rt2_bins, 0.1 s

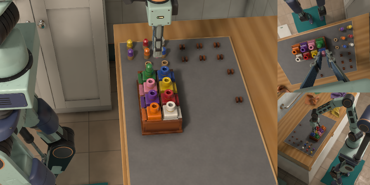R 453 55 176, 1 0 -100, -1 100 0, 17. Base. Camera 333 -857 1037, 5 65 -76, 100 -8 0

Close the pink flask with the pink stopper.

0 122 117 129 128 128 128 237 128 128 128
